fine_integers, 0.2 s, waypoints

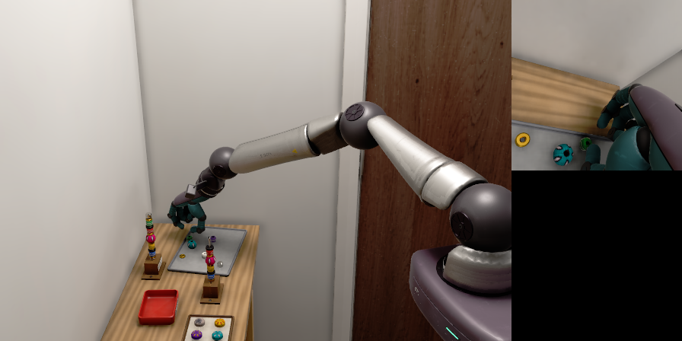R 472 -613 32, -1 1 -100, 69 -73 -1, 11, tips 18 29 107, 18 66 107, 6 44 74, -10 40 66, -21 39 59. Base. Camera 654 788 829, -23 -88 -41, -97 26 -2
47223,-61321,3187,-29126,-11592,44,1109,1768,2864,10681,1766,6578,10742,581,4367,7441,-991,4008,6567,-2128,3919,5925,0,0,0

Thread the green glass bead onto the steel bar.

47246,-61527,3144,-29181,-11597,53,1126,1765,2855,10682,1759,6573,10735,572,4373,7459,-998,4044,6497,-2085,3924,5853,-4,3,0
